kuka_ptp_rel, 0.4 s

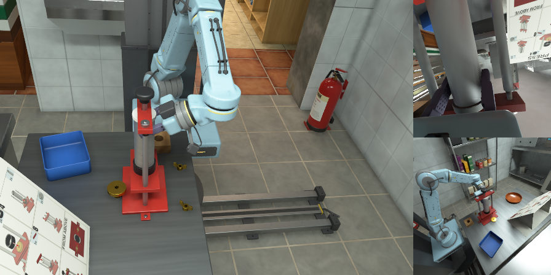R joints -28 18 -21 103 -85 96 89, 504 -80 231, -1 -88 -47, 100 -1 0, 49. Torso joints 360. Camera 1186 -103 804, -74 19 -65, 16 98 11

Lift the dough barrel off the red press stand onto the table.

PTP_REL {A1 -0.89, A2 -1.48, A3 -0.92, A4 -3.04, A5 -1.26, A6 3.37, A7 -5.23}
GRIP(39.7)
